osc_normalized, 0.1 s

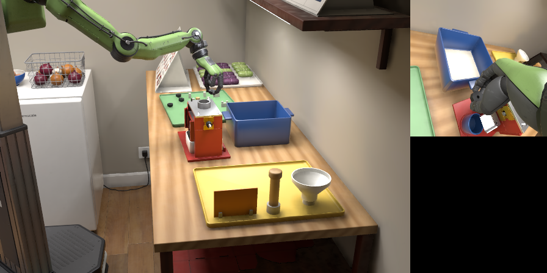R 519 -564 181, -3 7 -100, 6 -100 -7, 19, tips 14 27 125, 23 60 125, 6 61 125, -10 43 56. Base. Camera -868 -1678 763, 70 58 -40, 64 -77 -1

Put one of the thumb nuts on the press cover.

[-0.050, -0.038, 0.037, -0.009, -0.003, -0.099, 0.92, 0.000, 0.000, 0.000, 0.000, 0.000, 0.000, 0.000, 0.000, 0.000, 0.000, 0.000, 0.000, 0.000, 0.000, 0.000]
